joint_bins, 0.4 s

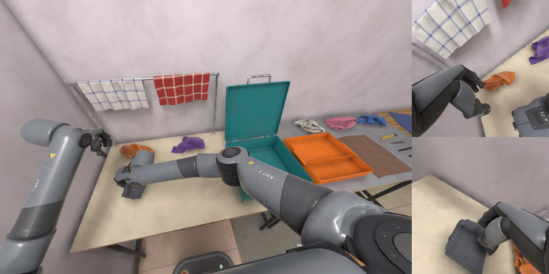R joints 67 -2 -86 62 65 -30 6, 490 295 57, 2 10 -99, 23 97 11, 4, tips 18 40 122, 25 60 125, 6 60 125, -13 55 121. L joints 13 38 0 116 31 -87 20, 572 341 237, 0 0 -100, -100 -2 0, 40, tips 17 -18 124, 26 -75 125, 6 -75 125, -15 -75 121. Torso joints 725. Base. Head -10 45. Camera 130 -14 682, 70 -12 -71, -17 -98 0

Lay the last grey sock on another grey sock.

134 126 116 124 134 142 135 0 128 128 128 128 128 128 128 128 128 128 128 128 128 128 128 128 128 127 128 107 128 128 128 128 128 128 128 128 128 128 128 128 127 128 128 128 128 128
